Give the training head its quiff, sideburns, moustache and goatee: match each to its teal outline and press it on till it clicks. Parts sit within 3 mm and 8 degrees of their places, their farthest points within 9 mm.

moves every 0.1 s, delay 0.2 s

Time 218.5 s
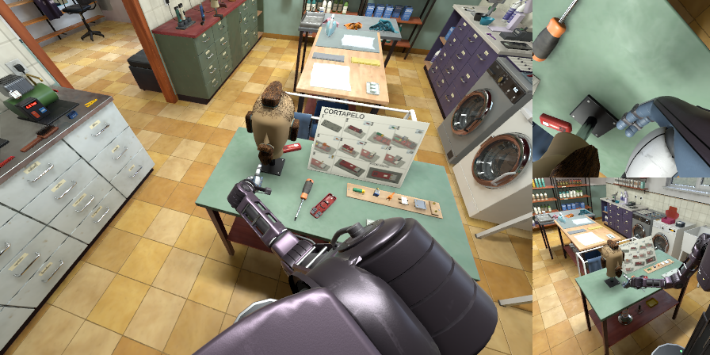C553 R492653372525500597496600501065t513500604i520578605m505578605r491533555l482533549e521624279 E465553

hold
hold
hold
hold
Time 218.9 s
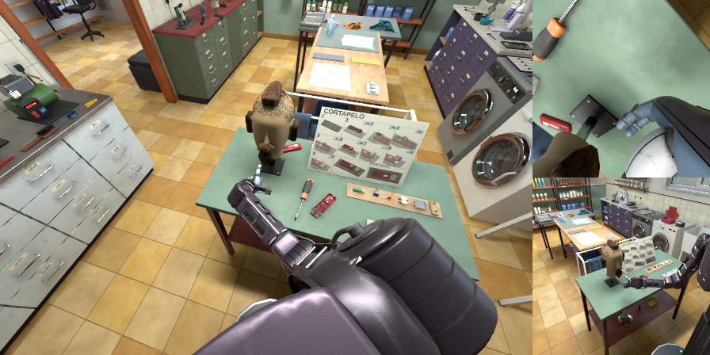C553 R492653372525500597496600501065t513500604i520578605m505578605r491533555l482533549e521624279 E465553

done
